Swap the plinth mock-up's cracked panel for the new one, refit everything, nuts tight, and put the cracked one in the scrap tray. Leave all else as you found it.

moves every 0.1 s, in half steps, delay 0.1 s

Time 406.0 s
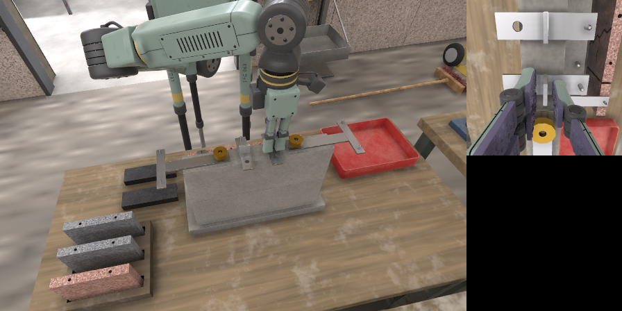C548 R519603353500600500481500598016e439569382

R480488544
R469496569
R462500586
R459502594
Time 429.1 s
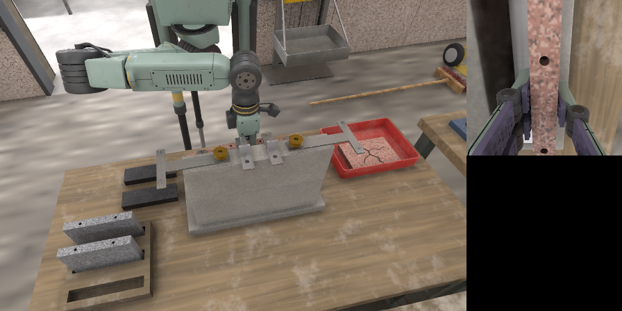C548 R506644382500600500482500598020e416582390

R500508500
hold
hold
R498504501500500500519
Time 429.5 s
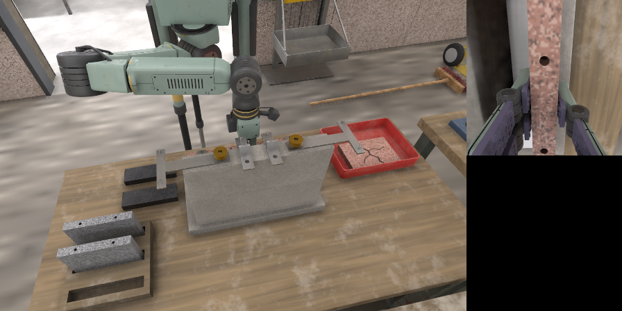C548 R507646382500600500482500598020e416583389

hold
hold
hold
hold
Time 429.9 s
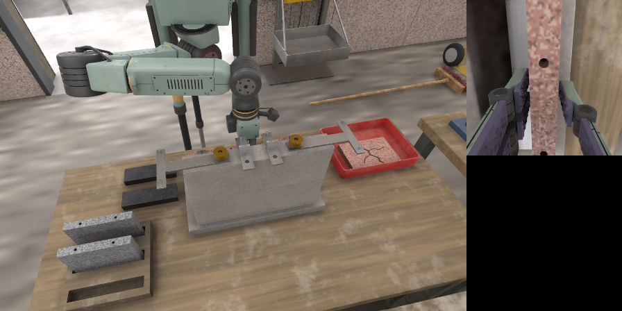C548 R506647382500600500482500598034e416584389

hold
R500484500
R502460499
R502432499
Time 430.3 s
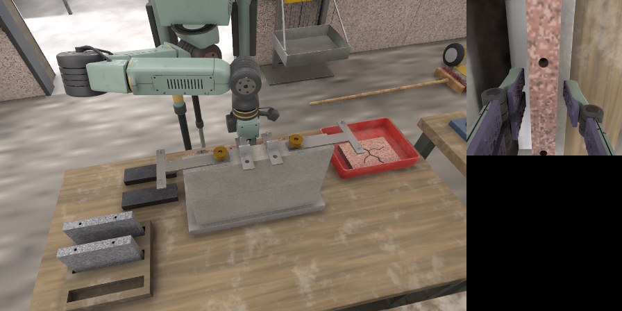C548 R506646382500600500482500598039e416583389

R506412499
R512400496
R519398492
R522398491500500500477
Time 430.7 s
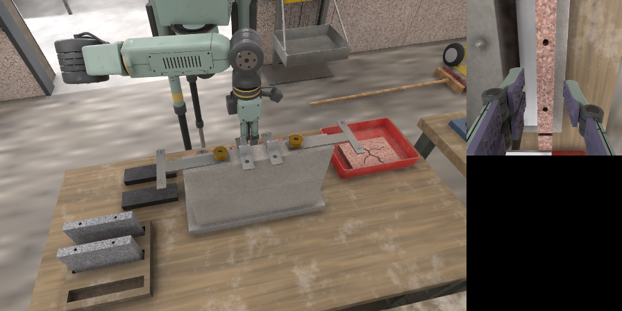C548 R508629382500600500482500598039e418577391

R524398490
R524406485e542484478
R525412478e546492471
R523434463
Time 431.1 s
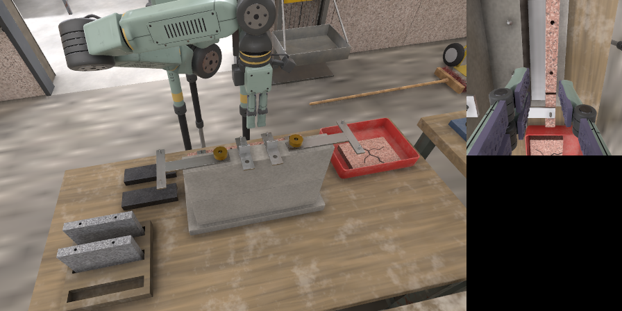C548 R512608380500600500482501598025e425569390

R521456441
R518478423
R517494407
R517500412
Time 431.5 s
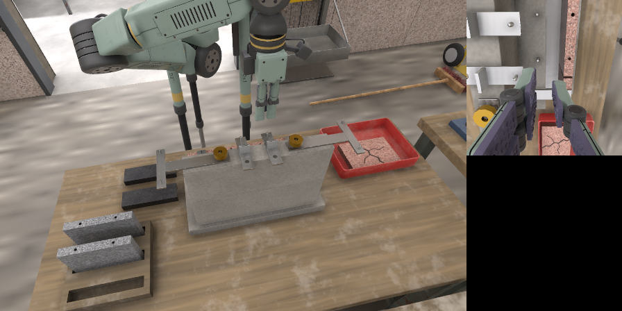C548 R517598369500600500482500598016e433568386

R513502427498498501500
R509502452
R504502478
hold
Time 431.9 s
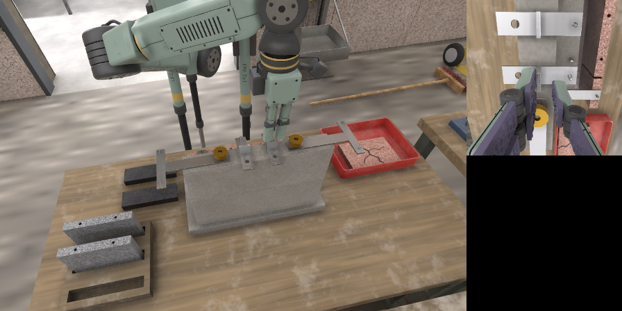C548 R520598354500600500481500598016e440569382

hold
hold
R500516500
R500532500
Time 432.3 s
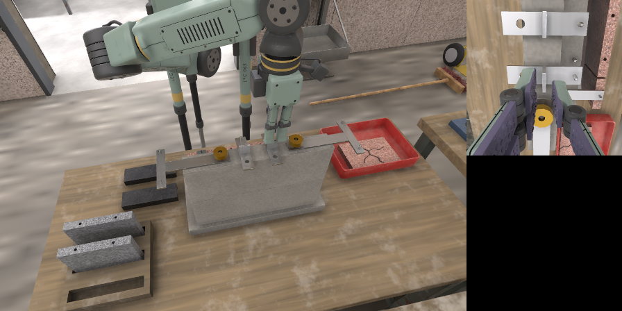C548 R520598353500600500481500598016e440569382

R499538498
R500532500
R500518500
hold
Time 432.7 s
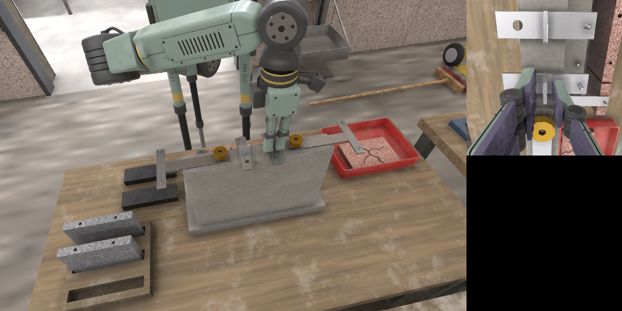C548 R520604353500600500481500598016e439572381

R500500500
R500500500500500500484
hold
hold
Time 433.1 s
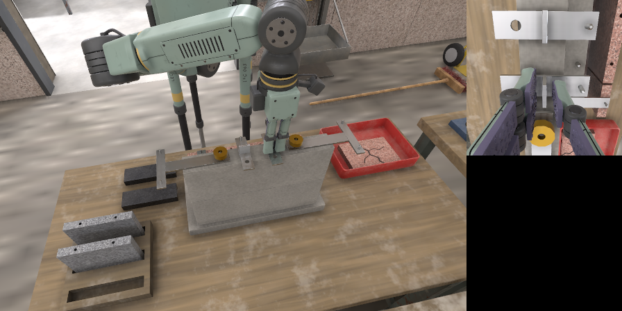C548 R520605353500600500481500598015e438572381

hold
hold
hold
hold
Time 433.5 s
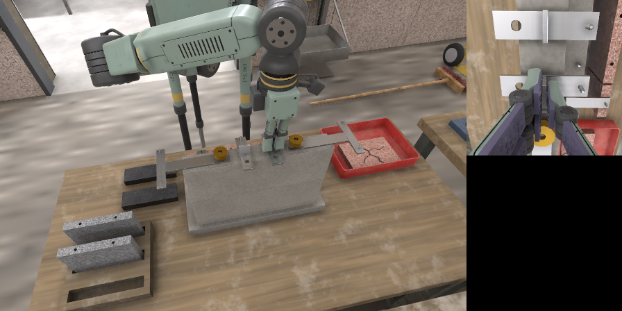C548 R520605353500600500481500598004e438572381

hold
hold
hold
R499488507
R499480516
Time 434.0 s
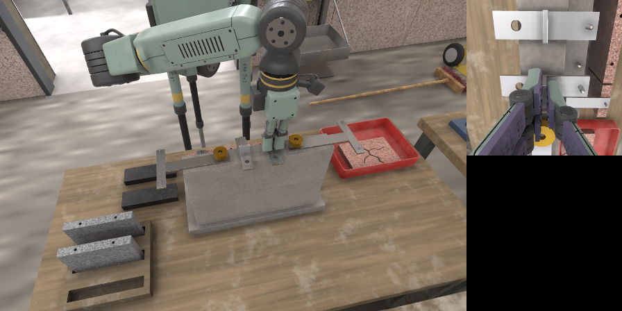C548 R520605353500600500481500598003e438572381

R499482537
R498492560
R496498577
R495500580
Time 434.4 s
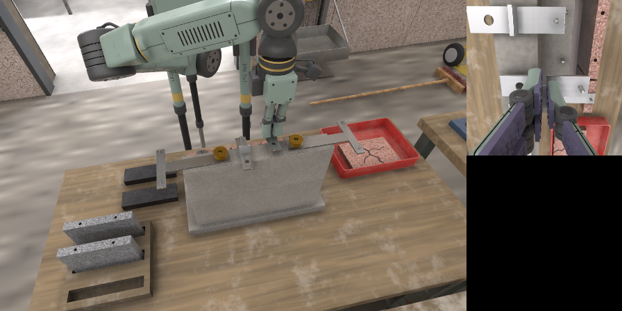C548 R519602362500600499481501598003e437570383

R497512563
R499526541
R500550521
R498568508
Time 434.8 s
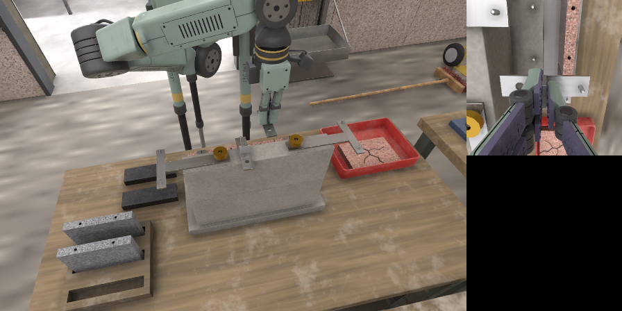C548 R519606374500600499481501598003e433570385

R499582503
R499582503
R499574503
R499558503
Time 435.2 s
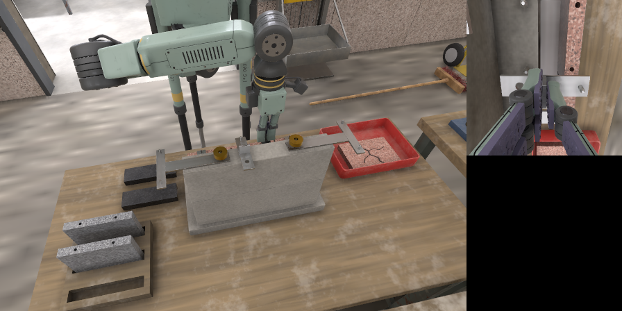C548 R518623375500600500481500598003e430576383

R501532502
hold
R500500500
hold
hold
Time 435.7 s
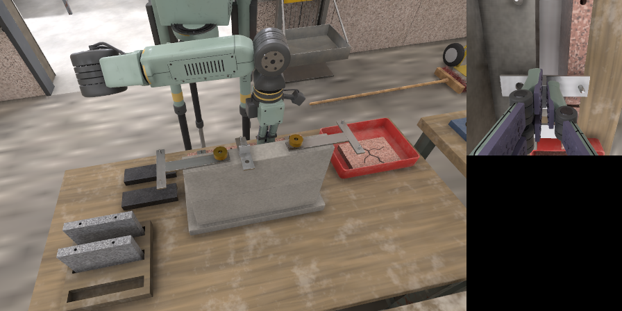C548 R518629375500600500481500598003e429579382

R500506500
R500512500
R500516500
R500516500500502500500
R500518500
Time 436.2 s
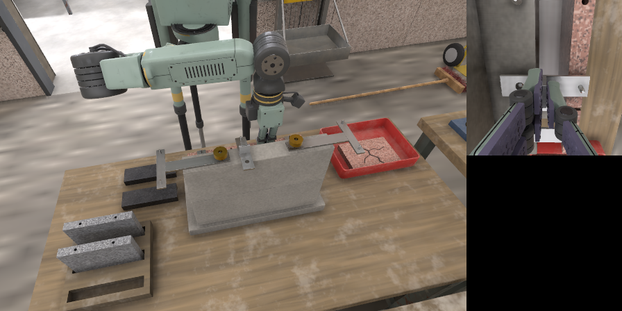C548 R518631375500600500481500598003e429580382

R500518500
R500512500
hold
hold
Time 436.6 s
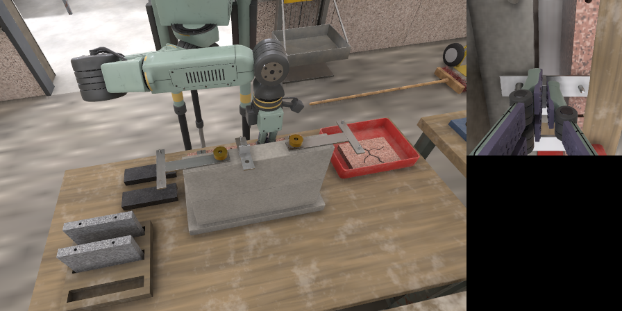C548 R518634375500600500482500598003e429581381

R500504500500500500510
hold
hold
hold
